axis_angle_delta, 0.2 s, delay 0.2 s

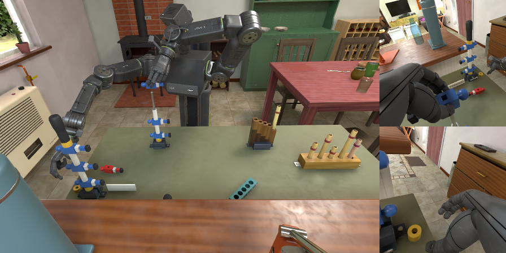R 769 -228 66, 24 40 -88, 86 -52 0, 47, tips 13 9 105, 20 69 105, 6 69 105, -8 34 55, -18 33 50. L 454 3 332, 15 -44 -88, -95 -31 -1, 16, tips 12 -25 105, 20 -54 105, 6 -54 105, -9 -35 47, -18 -35 43. Base. Camera 1107 402 643, -77 -28 -58, -33 94 -3

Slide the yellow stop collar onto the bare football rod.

right position: 0.0 0.0 0.0; gripper: 4.7; thumb: 0.0 0.1 -0.1; index: 0.0 0.0 -0.1; middle: 0.0 -0.1 0.0; ring: 0.0 0.0 0.0; little: 0.0 0.0 -0.1
left position: 0.0 -0.3 -1.8; rotation: -0.96 -0.17 -0.22 0.1; gripper: 0.1; thumb: 0.2 -1.9 -0.6; index: -0.2 0.9 -0.3; middle: -0.1 1.0 -0.4; ring: 0.0 0.0 0.0; little: 0.0 0.0 0.0
base: 0.0 0.0 0.0
